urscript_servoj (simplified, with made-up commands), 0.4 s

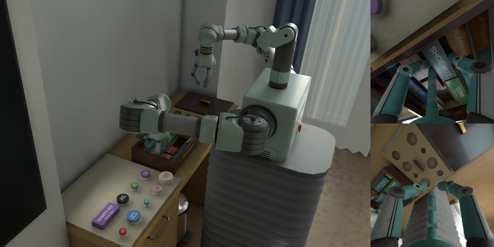R joints 108 64 -95 115 -119 119 -9, 419 -338 228, 0 0 -100, -94 -34 0, 26, tips 0 -21 147, 18 10 147, -18 10 147. L joints 91 17 -109 102 110 -82 -72, 459 29 42, 1 -3 -100, 100 -1 2, 28, tips 0 43 147, 10 -6 147, -10 -6 147. Torso joints 362. Base. Camera -150 1165 985, 34 -78 -52, -90 -42 5
right: servoj([1.8834, 1.1222, -1.6616, 2.0103, -2.0736, 2.0708, -0.1561])
right: rq_move(209)
right: set_thumb([0.000, -0.021, 0.147])
right: set_index([0.018, 0.010, 0.147])
right: set_middle([-0.018, 0.010, 0.147])
left: servoj([1.5908, 0.2984, -1.9069, 1.7759, 1.9151, -1.4348, -1.2491])
left: rq_move(204)
left: set_thumb([0.000, 0.043, 0.147])
left: set_index([0.010, -0.006, 0.147])
left: set_middle([-0.010, -0.006, 0.147])
set_torso([0.362])
set_base([0.000, 0.000, 0.0000])

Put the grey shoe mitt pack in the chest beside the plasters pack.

right: rq_move(208)
right: set_thumb([0.000, -0.022, 0.147])
left: servoj([1.5908, 0.2991, -1.9079, 1.7803, 1.9119, -1.4337, -1.2455])
left: rq_move(197)
left: set_thumb([0.000, 0.047, 0.147])
left: set_index([0.011, -0.007, 0.147])
left: set_middle([-0.013, -0.006, 0.147])
set_base([0.000, 0.000, 0.0001])
